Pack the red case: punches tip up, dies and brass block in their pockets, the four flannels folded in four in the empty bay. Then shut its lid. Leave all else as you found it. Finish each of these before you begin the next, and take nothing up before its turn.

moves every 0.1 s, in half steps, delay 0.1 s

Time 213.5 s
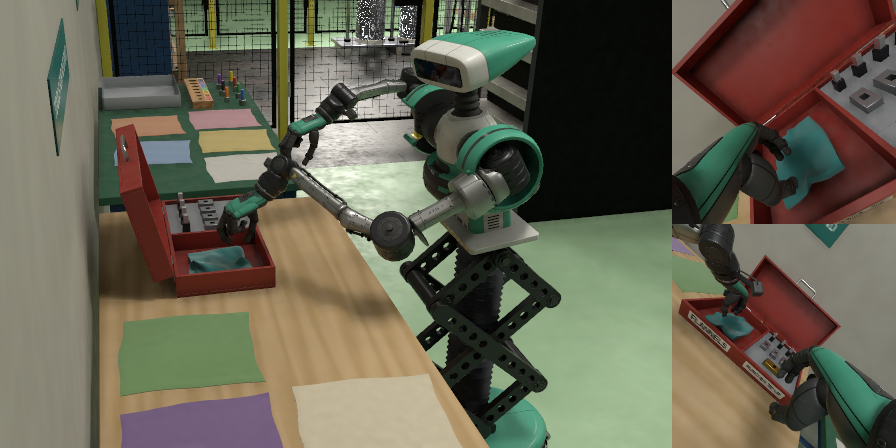C524 R475689772479597489412476458036t515521624i524572625m506573625r490540566l479539560e562654853 L441714698493600498596507526031t515477624i524430625m506430625r490460566l479461559e535691656

L513440454
L514444450
L513452443
L510462437
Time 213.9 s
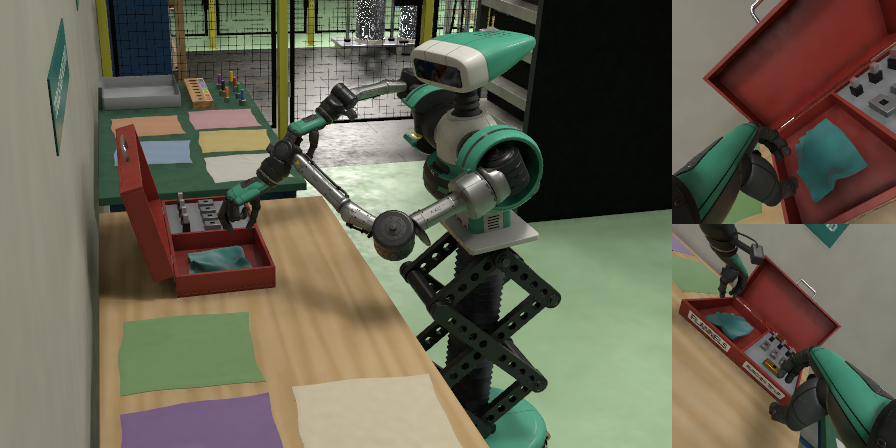C524 R475689772479597489412476458036t515521624i524572625m506573625r490540566l479539560e562654853 L443703690493600499596507526031t515477624i524430625m506430625r490460566l479461559e535688650

L508474430
L509486426
L507494426
L507496426
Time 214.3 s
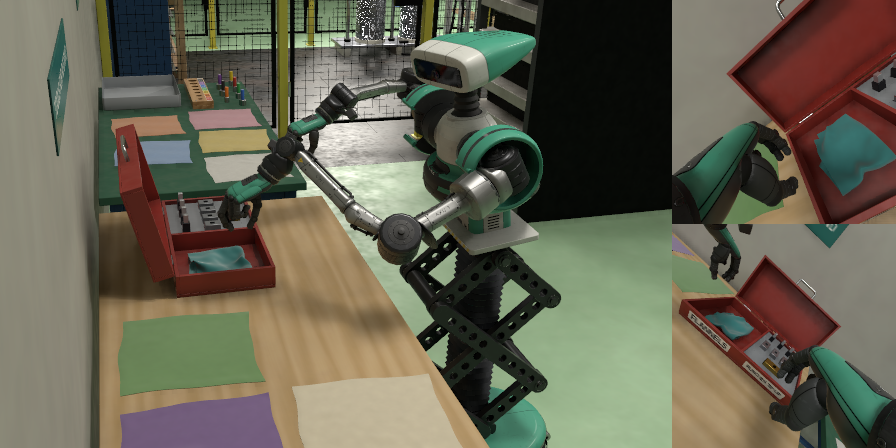C524 R475689772479597489412476458036t515521624i524572625m506573625r490540566l479539560e562654853 L446696676493600499596507526031t515477624i524430625m506430625r490460566l479461559e538687642

L507496434
L506498446e517494469
L503498460
L503498470
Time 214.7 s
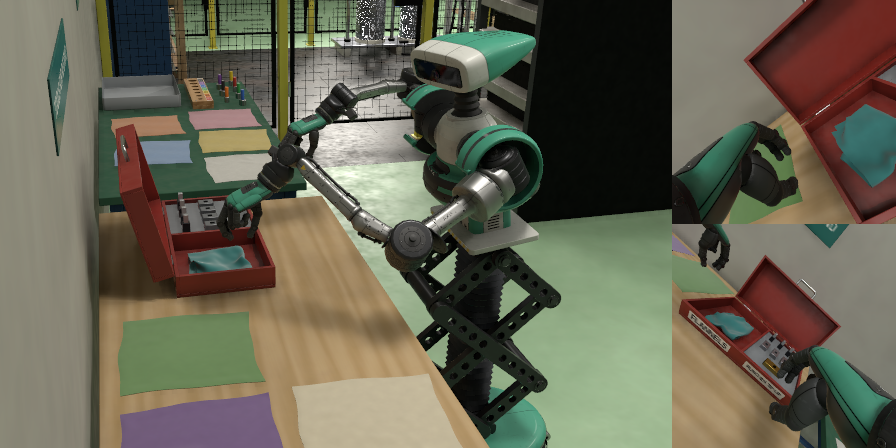C524 R475689772479597489412476458036t515521624i524572625m506573625r490540566l479539560e562654853 L447695662493600499596507526031t515477624i524430625m506430625r490460566l479461559e542687635

L502498484
hold
hold
hold
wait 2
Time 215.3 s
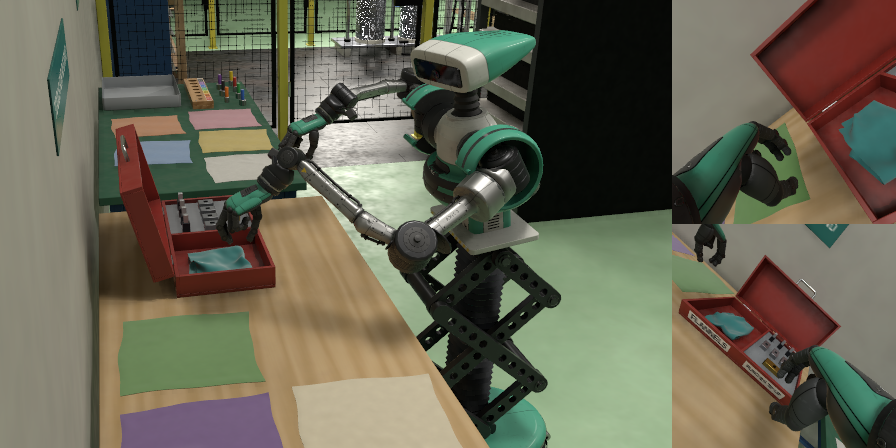C524 R475689772479597489412476458036t515521624i524572625m506573625r490540566l479539560e562654853 L448695658493600499596507526031t515477624i524430625m506430625r490460566l479461559e544687633

L500500502
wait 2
L500498500
hold
B500499500
B503490500
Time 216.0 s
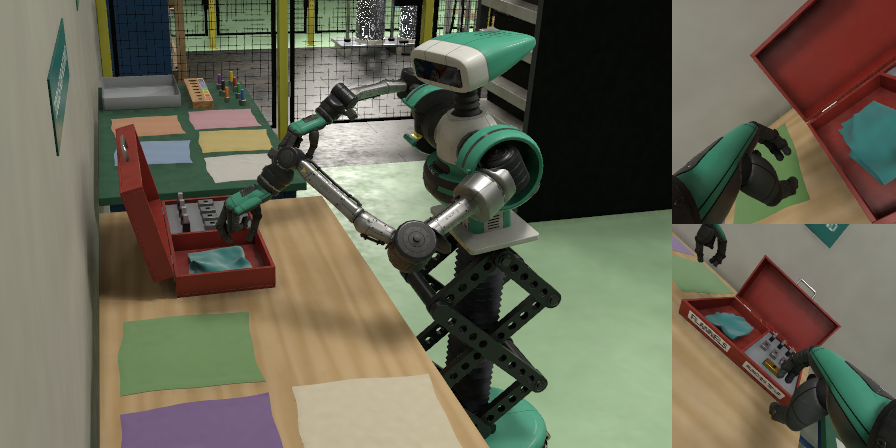C524 R475689772479597489412476458036t515521624i524572625m506573625r490540566l479539560e562654853 L447695658493600499596507526031t515477624i524430625m506430625r490460566l479461559e543687633

B507475500
B510462500
B511457500
B511461500
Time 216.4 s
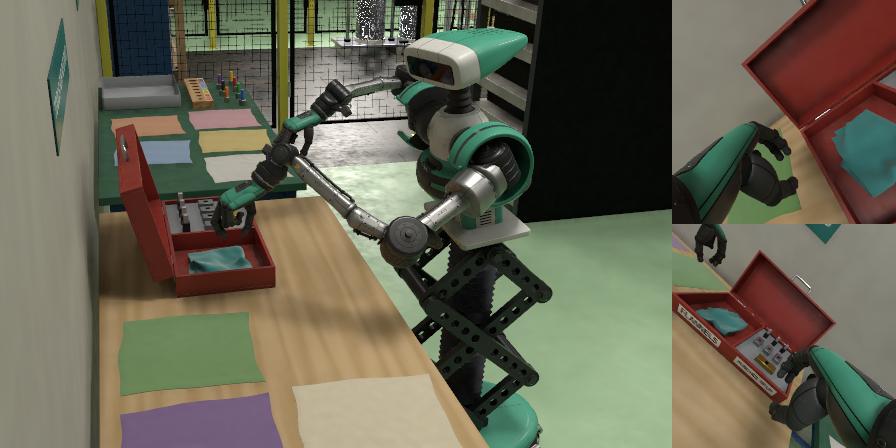C524 R469689781478597489412476458036t515521624i524572625m506573625r490540566l479539560e557654861 L442695668493600499596507526031t515477624i524430625m506430625r490460566l479461559e539687641

B508474500
hold
hold
hold
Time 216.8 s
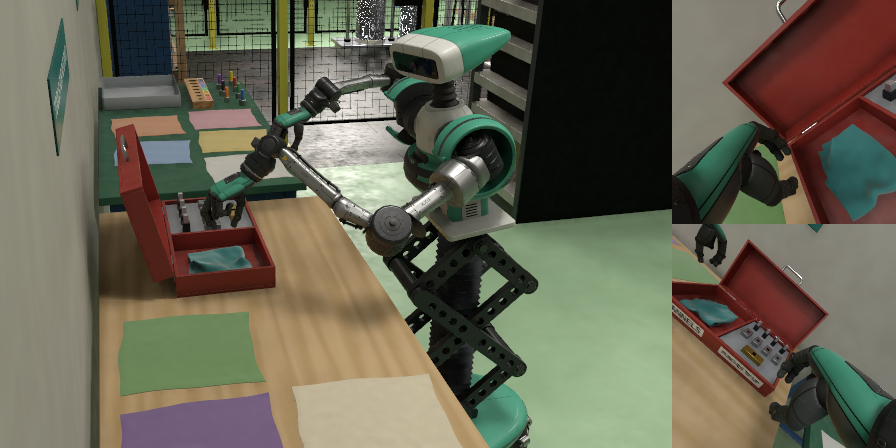C524 R464689790479597489412476459036t515521624i524572625m506573625r490540566l479539560e551654870 L436695677494600498596507526031t515477624i524430625m506430625r490460566l479461559e533687651

hold
L496500509498500500500
hold
hold
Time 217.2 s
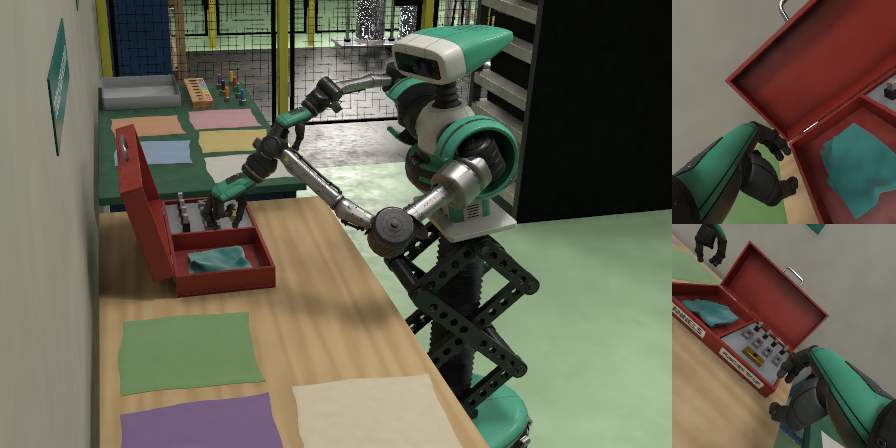C524 R464689790479597489412476459036t515521624i524572625m506573625r490540566l479539560e551654870 L437695676493600498596507526031t515477624i524430625m506430625r490460566l479461559e533687651

hold
hold
hold
L489506512
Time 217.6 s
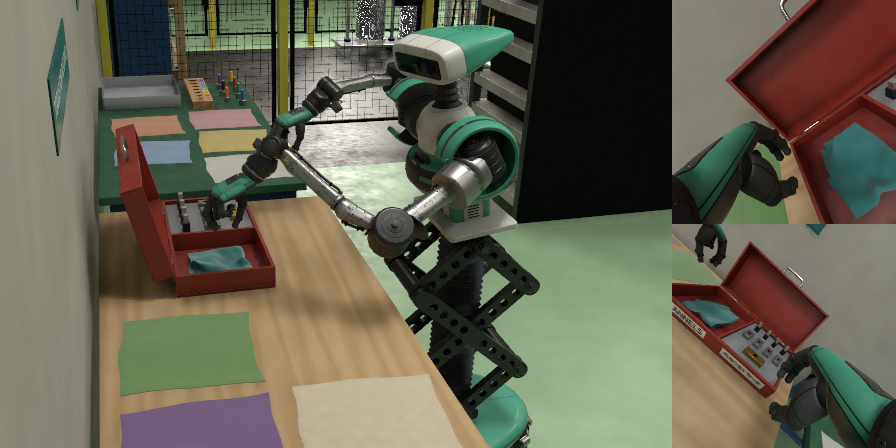C524 R465689789478597489412476458036t515521624i524572625m506573625r490540566l479539560e551654870 L437695676493600498596507527031t515477624i524430625m506430625r490460566l479461559e533687651

L478516524500500498500t500499500i500501500
L464526539
L454534549501500496500
L449540554
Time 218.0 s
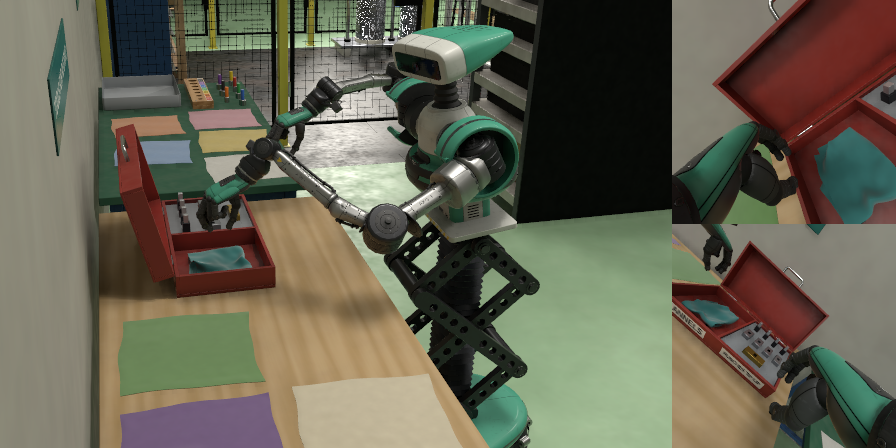C524 R465689789478597489412476459036t515521624i524572625m506573625r490540566l479539560e551654870 L432699681495600498596506526030t515476624i523431625m506430625r490460566l479461559e530686655

L449542554500500498500
L454548549
L455554543
L461564536
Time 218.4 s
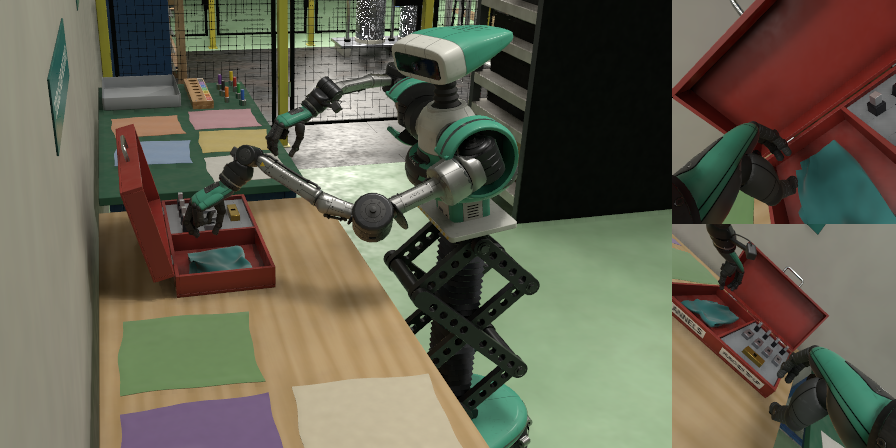C524 R464689789479597489412476459036t515521624i524572625m506573625r490540566l479539560e551654870 L422708691497600499596503526030t515476624i523431625m506430625r490460566l479461559e523685666

L469568530
L480566518
L490558510
L497546503
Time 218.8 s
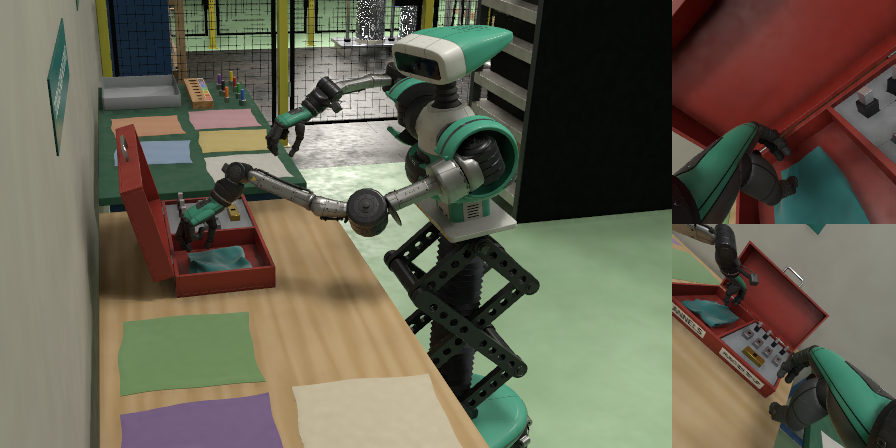C524 R464689789479597489412476459036t515521624i524572625m506573625r490540566l479539560e551654870 L416721697497600499596503526030t515476624i523431625m506430625r490460566l479461559e521685675

L500532500
L500518500
L500506500
hold
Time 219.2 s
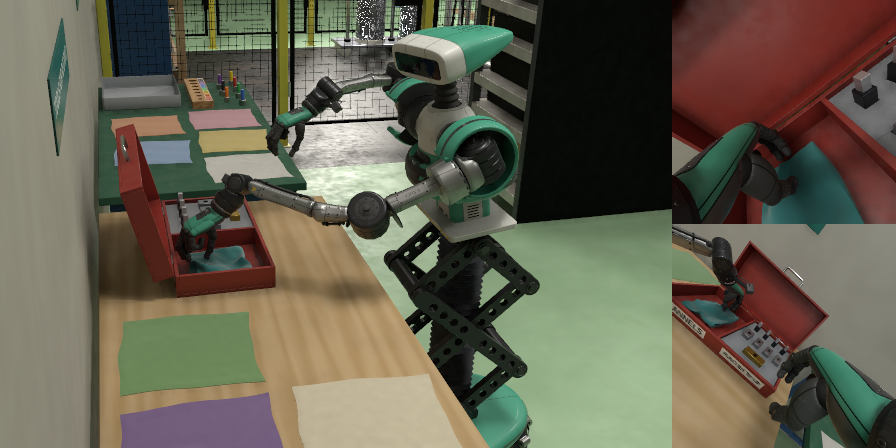C524 R464689789479597489412476458036t515521624i524572625m506573625r490540566l479539560e551654870 L416727697496600499596504526030t515476624i523431625m506430625r490460566l479461559e522688676

hold
hold
hold
L500498498
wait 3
L500502500500500498500
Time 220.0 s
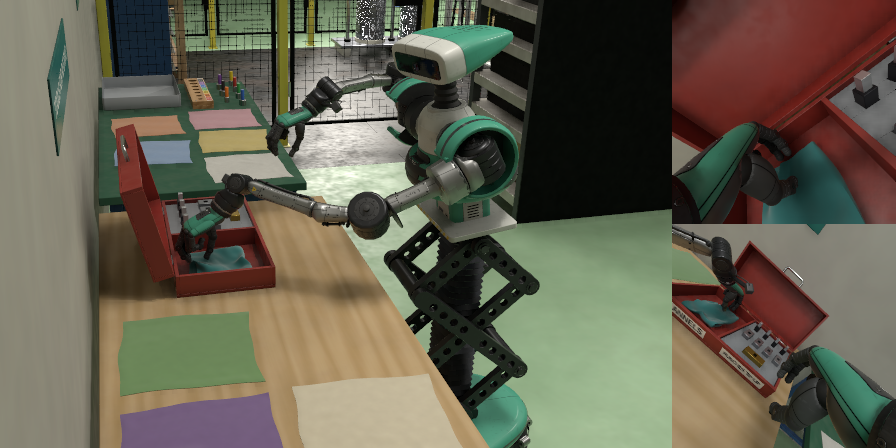C524 R464689789479597489412476459036t515521624i524572625m506573625r490540566l479539560e551654870 L416727697496600499596504526030t515476624i523431625m506430625r490460566l479461559e522688676

L502506500
L502510500502500498500
L502512500
L502512498500500498500
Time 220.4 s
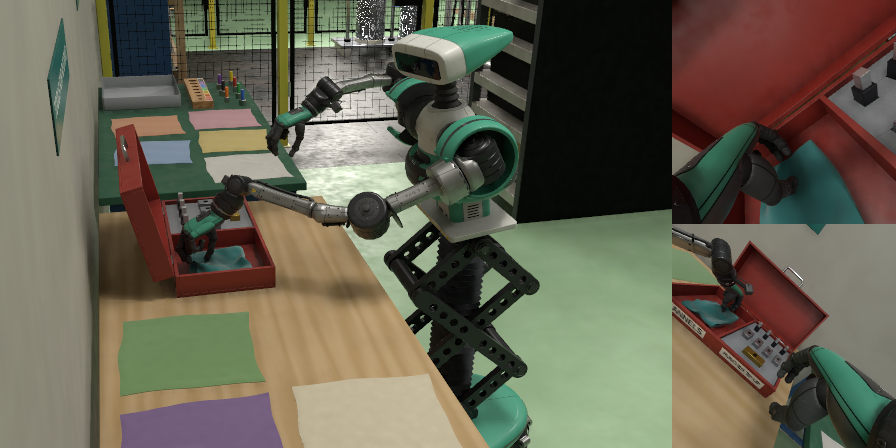C524 R464689789479597489412476459036t515521624i524572625m506573625r490540566l479539560e551654870 L416729697497600500596503526030t515476624i523431625m506430625r490460566l479461559e522688676

L502512500
L502512500500500498500
L500510500
L500506500
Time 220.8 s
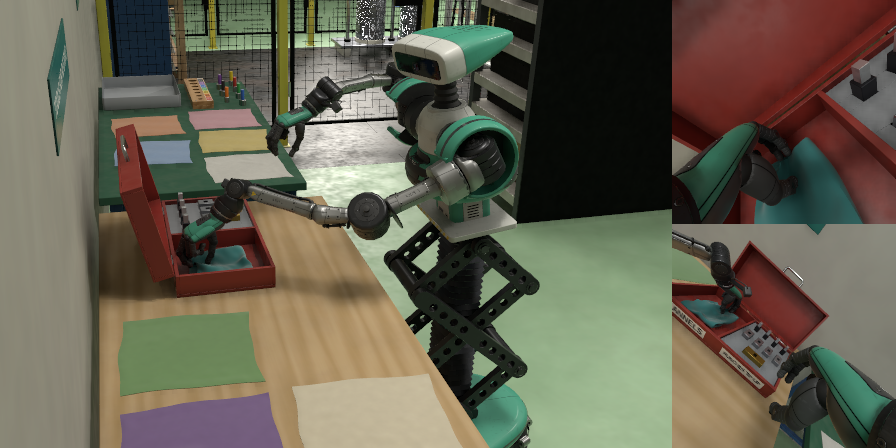C524 R464689789479597489412476459036t515521624i524572625m506573625r490540566l479539560e551654870 L416731697499600500596501526030t515475624i523431625m506430625r490460566l479461559e522688677

hold
hold
Lt500501501
L500504498
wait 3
L500504500
hold
Lt500502500
hold
hold
Lt500496500i500505500m500505500
hold
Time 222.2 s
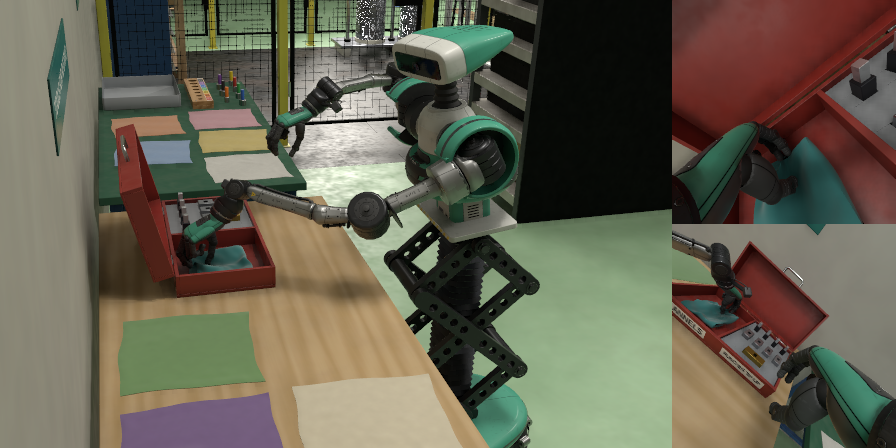C524 R465689789479597489412476459036t515521624i524572625m506573625r490540566l479539560e551654870 L416731697499600500596501526030t515475624i523431625m506430625r490460566l479461559e522688677

Lt500495500i500505500m500505500
Lt500495500i500505500m500505500
Lt500495500i500505500m500505500
Lt500495500i500505500m500505500
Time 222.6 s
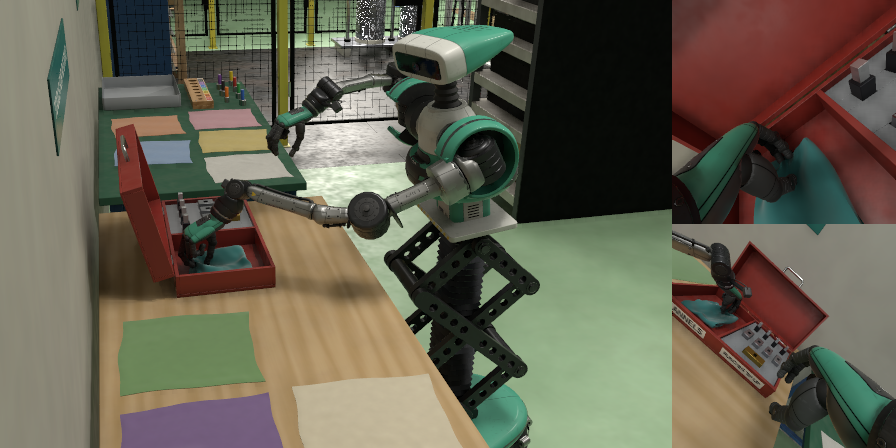C524 R465689789478597489412476459036t515521624i524572625m506573625r490540566l479539560e551654870 L416731697499600500596501526020t515472625i524437625m506436625r490460566l479461559e522688677

Lt501494500i500505500m500505500
Lt501494500i500506500m500505500
Lt500494500i500506500m500505500
L500502498t500493500i500506500m500506500
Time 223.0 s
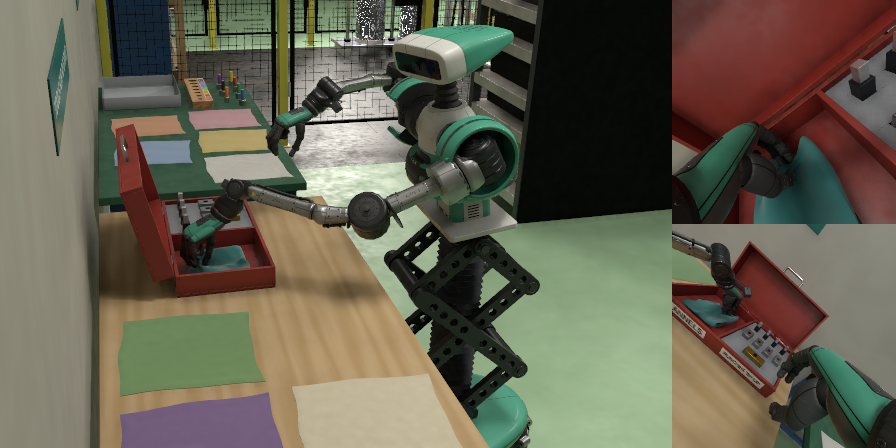C524 R465689789478597489412476459036t515521624i524572625m506573625r490540566l479539560e551654870 L416731697499600500596501526010t515467625i524443626m506443626r490460566l479461559e522688677

L500504498t500493499i500506499m500506499
Lt500492499i500507499m500506500
Lt500492499m500506499
Lt501491497m500503498
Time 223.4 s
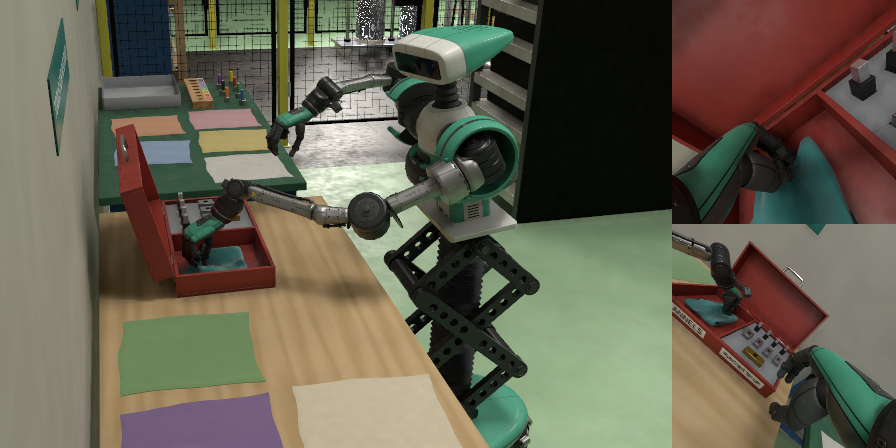C524 R465689789478597489412476459036t515521624i524572625m506573625r490540566l479539560e551654870 L416731697499600500596501526000t515463625i524449626m506448626r490460566l479461559e522689677

Lt502477491i496510496m499510494r500500498l500500498
Lt504465483i494516493m498516490r500500497l501500497
Lt505461480i493518491m497519489
Li494518491r500500497l501499497
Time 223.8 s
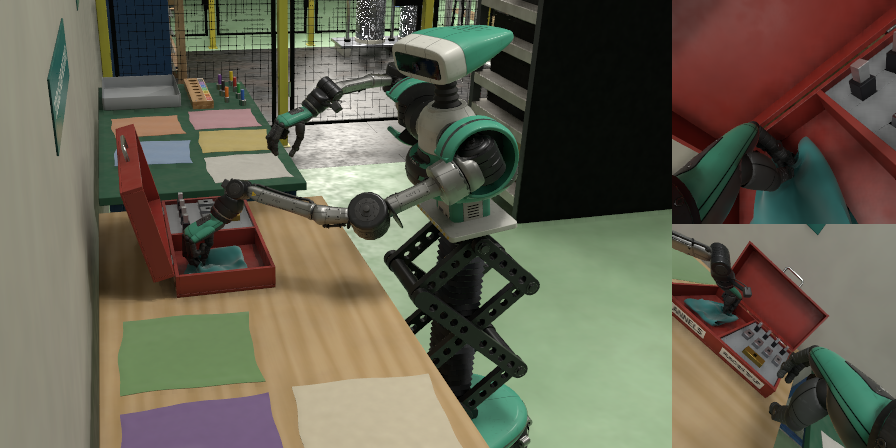C524 R465689789478597489412476459036t515521624i524572625m506573625r490540566l479539560e551654870 L416731697499600500596501526000t515460625i525450626m506449626r490460564l479461557e522689677

Lr500500497
Li493517492l500500498
Lr500500497l500500498
Ll500500498
Lr500499497l500499498
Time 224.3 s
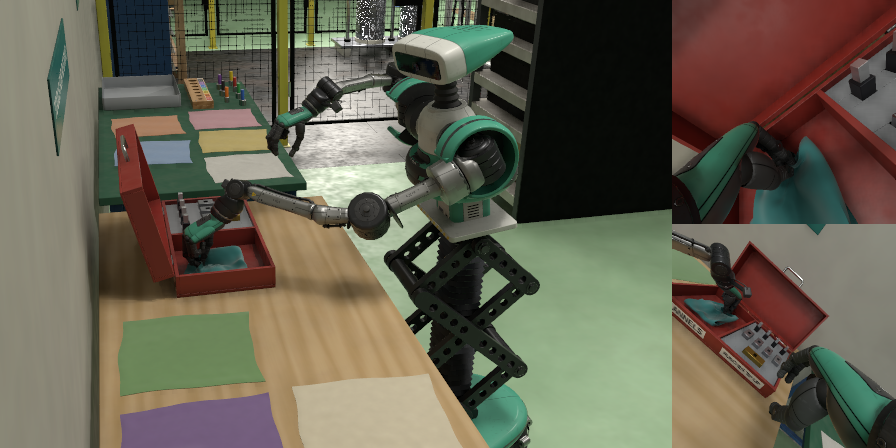C524 R465689789478597489412476459036t515521624i524572625m506573625r490540566l479539560e551654870 L416731697499600500596501526000t515460625i524450626m507449626r490460560l479460554e522689677

Ll500499498
hold
Lr500499499l500499499
Ll500499499
L498504498r499499499
Lr499499499
L500504498
Lr500499499
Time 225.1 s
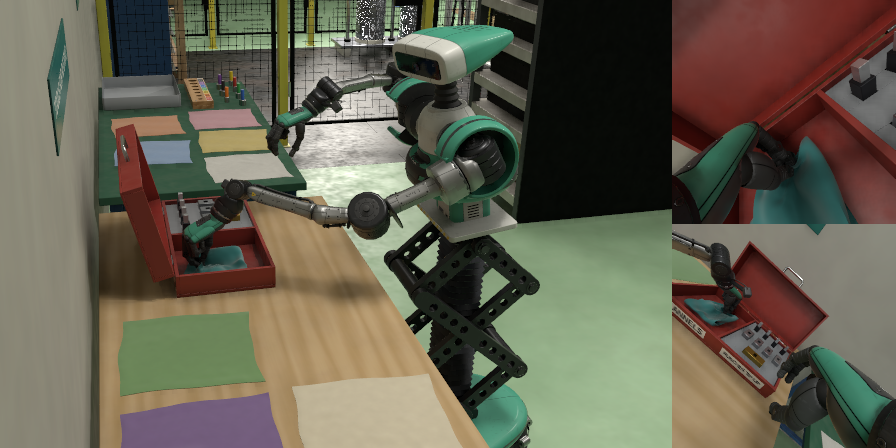C524 R465689789478597489412476459036t515521624i524572625m506573625r490540566l479539560e551654870 L416731697499600500596501526000t514460625i524450626m507449626r490458556l478458551e522688677

hold
L500500500
L502492500
L504482499500500498500
L508466500
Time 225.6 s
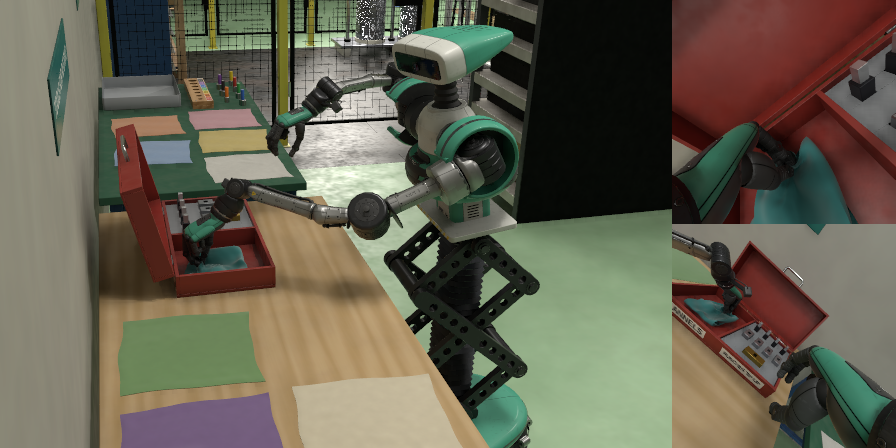C524 R464689789479597489412476458036t515521624i524572625m506573625r490540566l479539560e551654870 L417731697499600500596501526000t514460625i524450626m507449626r490457556l478458551e522688677

L514452501500500498500
L521448505
L527452506
L535456510
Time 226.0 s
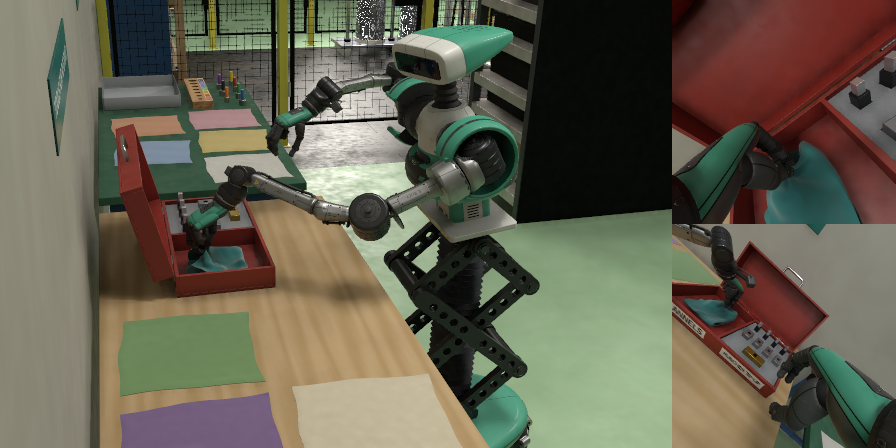C524 R464689789479597489412476458036t515521624i524572625m506573625r490540566l479539560e551654870 L420722698500600500596500526000t514460625i524450626m507449626r490457556l478458551e522688674

L539460511
L545468510
L549474511
L552482514
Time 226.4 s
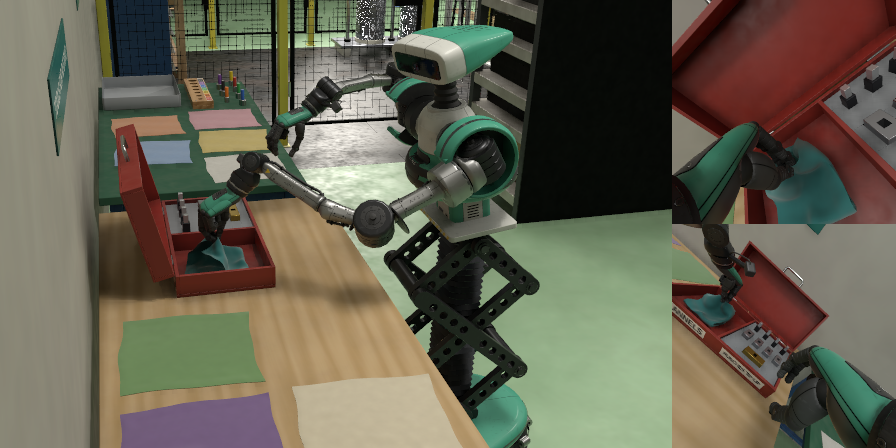C524 R464689789479597489412476458036t515521624i524572625m506573625r490540566l479539560e551654870 L427715700499600500596501527000t514460625i524450626m507449626r490457556l478458551e525690670

L554488514
L554494514
L554498514e519514482
L548500513e516512483
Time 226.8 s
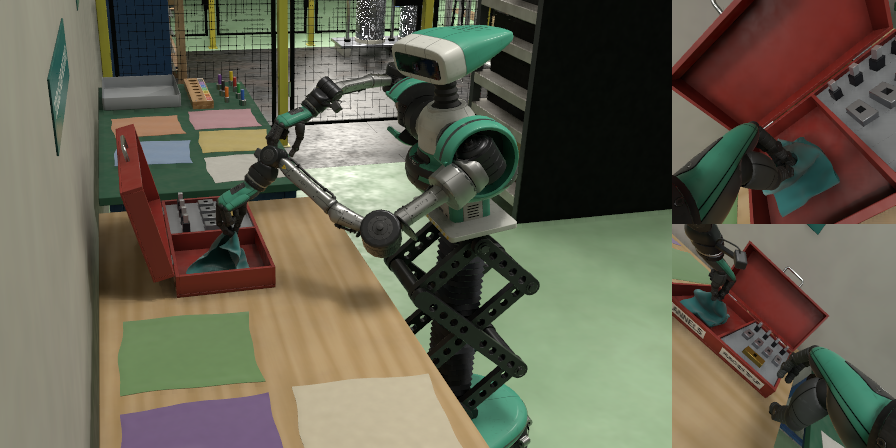C524 R464689789479597489412476459036t515521624i524572625m506573625r490540566l479539560e551654870 L439712703499600500596501527000t514460625i524450626m507449626r490457556l478458551e529695666

L541500511
L531502509
L521500505
L512500503
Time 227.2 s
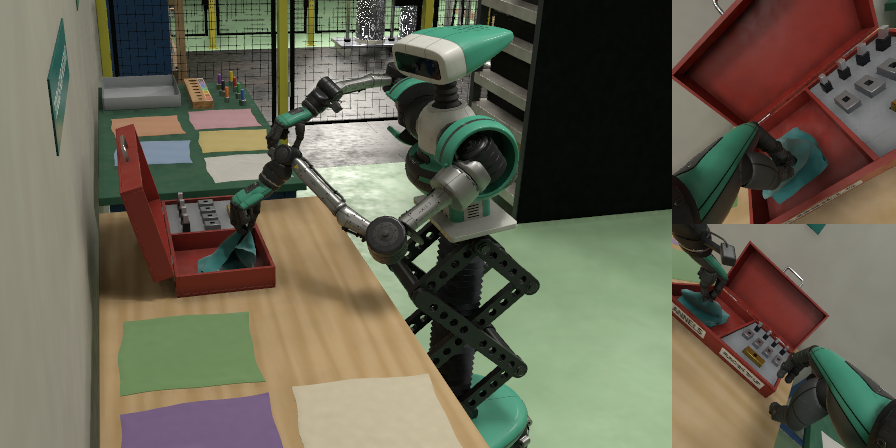C524 R465689789479597489412476458036t515521624i524572625m506573625r490540566l479539560e551654870 L446712705499600500596501527000t514460625i524450626m507449626r490457556l478458551e532697663

L506500501500500498500
hold
hold
hold
hold
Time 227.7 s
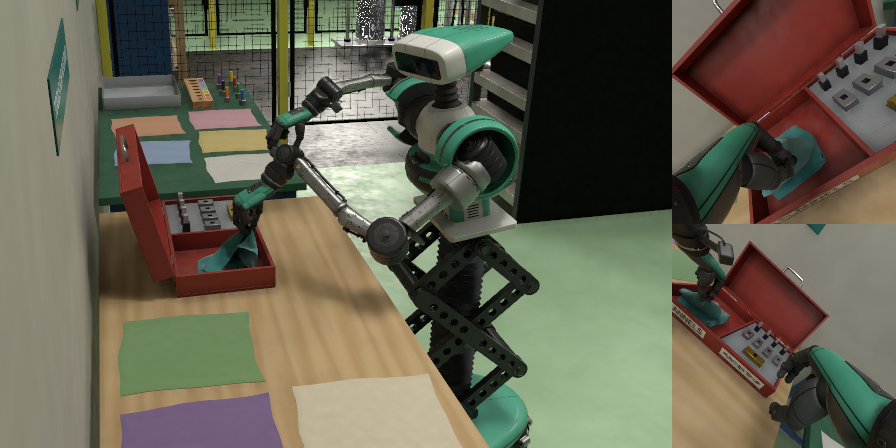C524 R464689789479597489412476459036t515521624i524572625m506573625r490540566l479539560e551654870 L447712705500600500596500527000t514460625i524450626m507449626r490457556l478458551e533698663

hold
L509502504
L521506507
L535510508
L545510510498500500500
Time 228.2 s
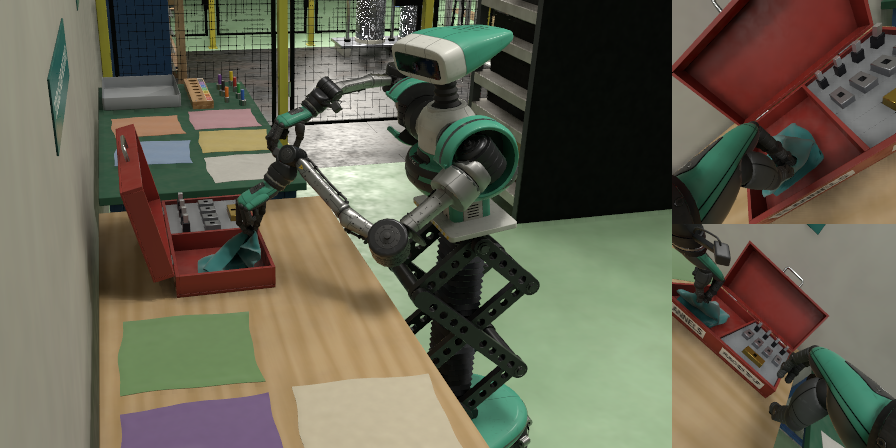C524 R464689789479597489412476459036t515521624i524572625m506573625r490540566l479539560e551654870 L450713706500600500596500527000t514460625i524450626m507449626r490457556l478458551e534699662

L551512512
L550512514
L549514511
L549514509500504500500
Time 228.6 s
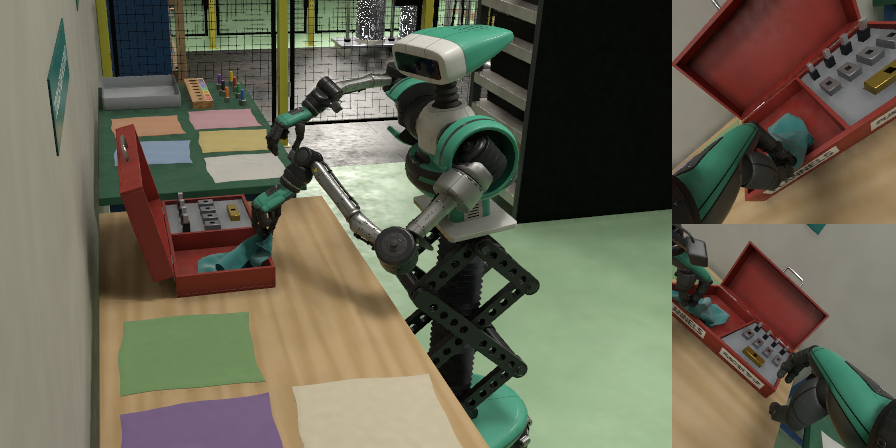C524 R464689789479597489412476458036t515521624i524572625m506573625r490540566l479539560e551654870 L460715709500600500596500527000t514459625i524450626m507449626r490457556l478458551e538703660

L550516507500510500500
L550518507500514498500
L548518505500518498500e533510471
L549518503500518500500
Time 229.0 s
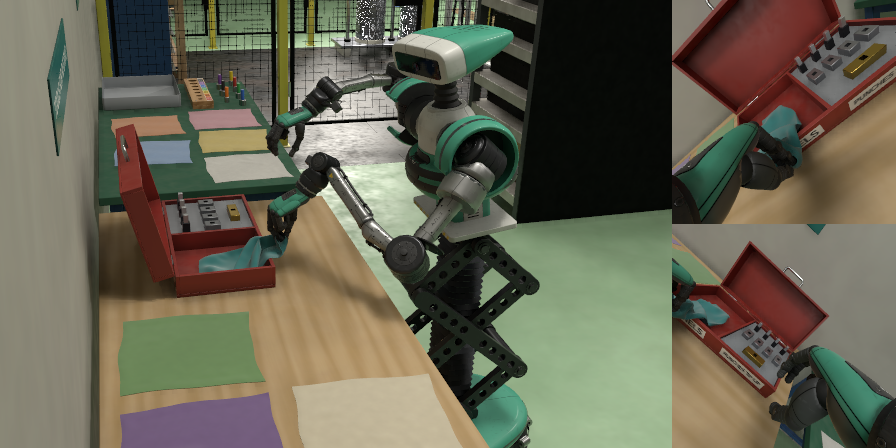C524 R464689789479597489412476458036t515521624i524572625m506573625r490540566l479539560e551654870 L470719710500600500598500520000t514459625i524450626m507449626r490457556l478458551e544706657

L542516503500518500500
L536514502500514498500
L526510502500510498500
L518508500500508500500
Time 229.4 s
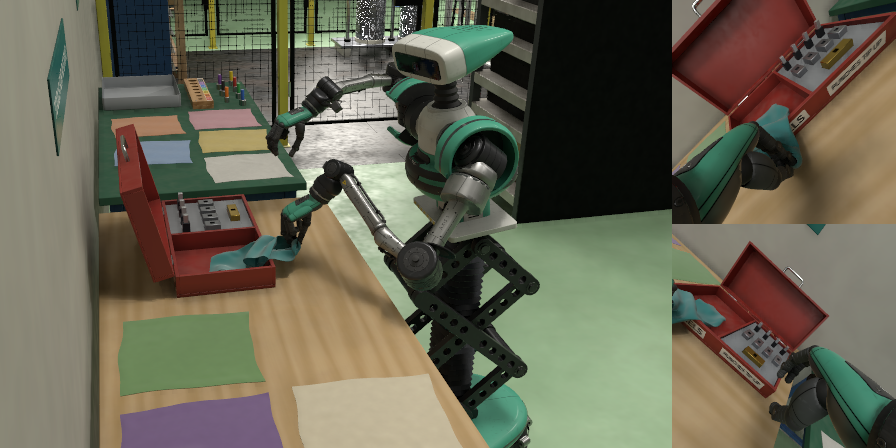C524 R465689789479597489412476458036t515521624i524572625m506573625r490540566l479539560e551654870 L478722711500600500600500509000t514460625i524450626m507449626r490457556l478458551e551708652

hold
hold
L500498500
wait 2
L509502496500506500500
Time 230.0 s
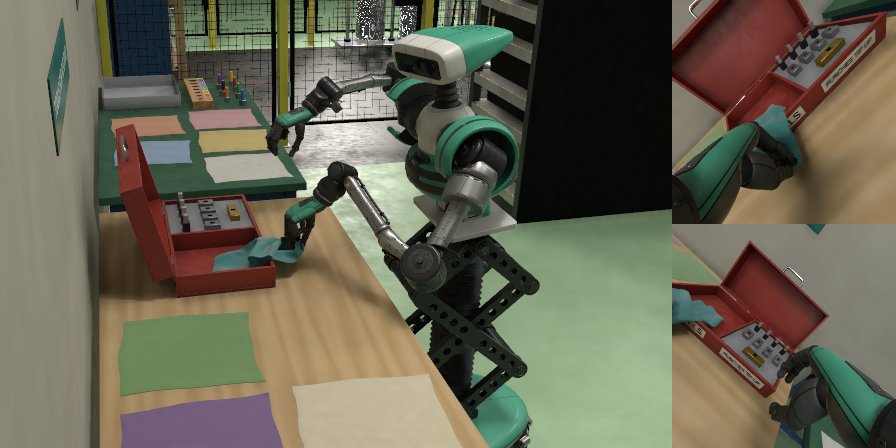C524 R464689789479597489412476459036t515521624i524572625m506573625r490540566l479539560e551654870 L480723711500600500600500506000t514460625i524450626m507449626r490457556l478458551e553708650

L518504492500516500500
L528508486500526500500
L535510481500532500500
L540510478500536500500
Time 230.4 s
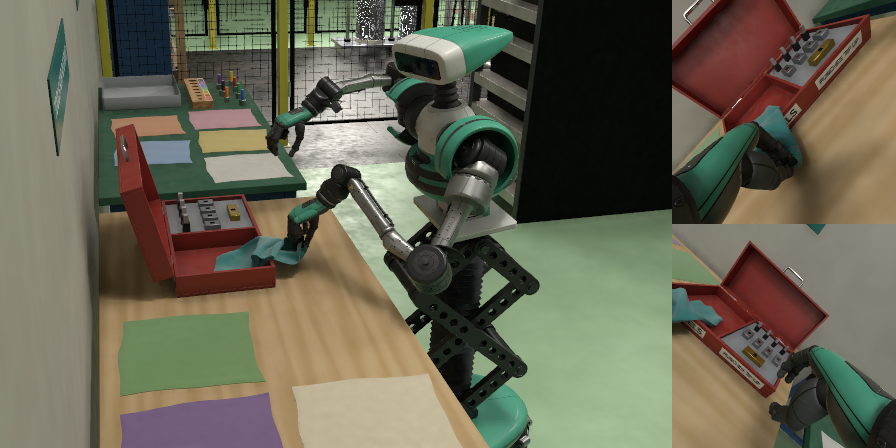C524 R464689789479597489412476458036t515521624i524572625m506573625r490540566l479539560e551654870 L482723710500600500600500499000t514460625i524450626m507449626r490457556l478458551e557708647

L542510477500536500500
L541510474500536500500
L538510470502536498500
L534508467502538498500
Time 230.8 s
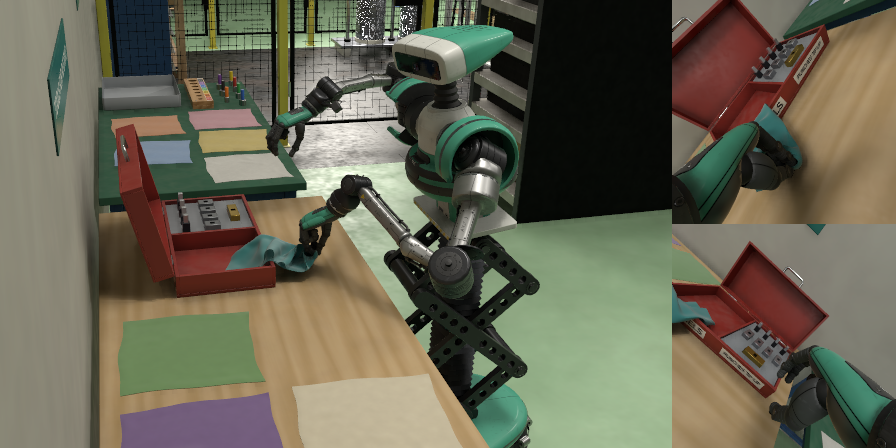C524 R464689789479597489412476458036t515521624i524572625m506573625r490540566l479539560e551654870 L491726705500600499596500471000t514460625i524451625m507449626r490457556l478458551e568704637

L531508462500538500500
L530508458500536500500
L529508453500536500500
L528508451500536500500
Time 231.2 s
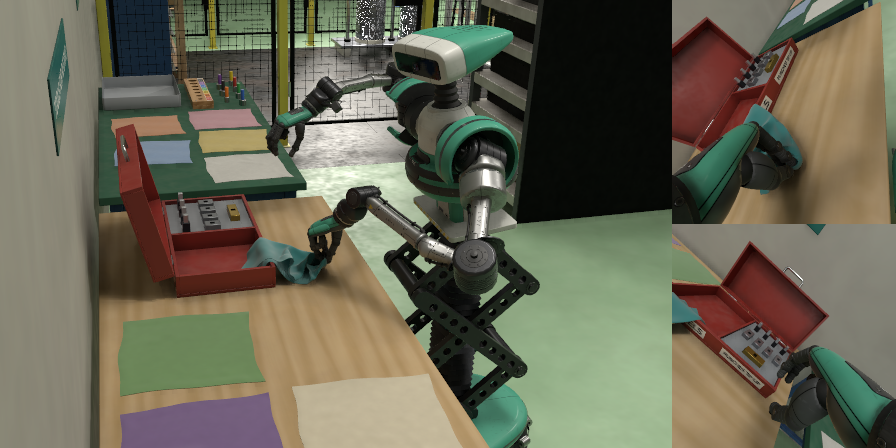C524 R464689789479597489412476459036t515521624i524572625m506573625r490540566l479539560e551654870 L498728697500600499585500447000t514460625i524451625m507449626r490457556l478458551e579695628

L526508449500536500500
L523506446500534498500
L521506445502532498500
L519506445502530500500
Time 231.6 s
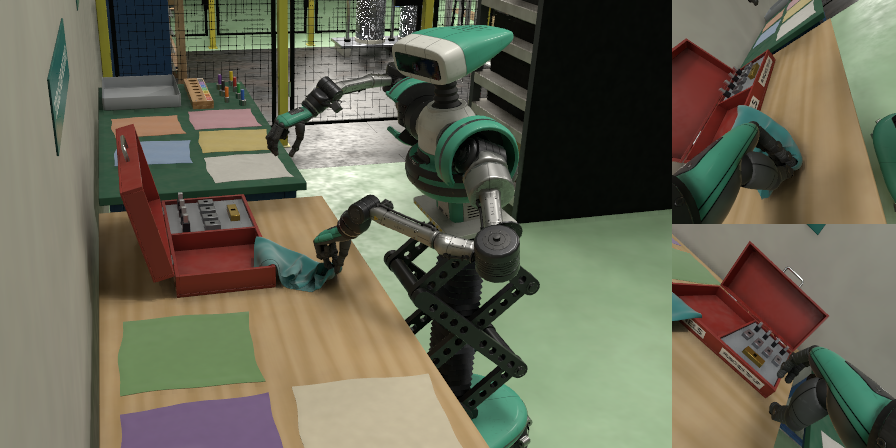C524 R465689789479597489412476459036t515521624i524572625m506573625r490540566l479539560e551654870 L503729687500600499569499428000t514460625i524451625m507449626r490457556l478458551e588683622

L519506445500526500500
L517504444500524500500
L515504442500522500500
L515504442500522500500
